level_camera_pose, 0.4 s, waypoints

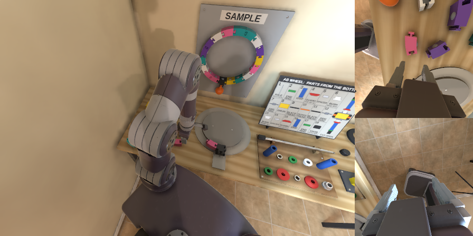R 457 657 -123, 0 100 0, -25 0 -97, 94. L 46 690 366, 1 100 1, 35 -1 94, 47. Base. Head 40 54. Camera 1493, 0 81 59, 100 0 0
R614664219500600500475500403094 L511673341501600501535499594047 B500500500 E500500

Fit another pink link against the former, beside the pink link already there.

L507675342500600501501499600047 E499500
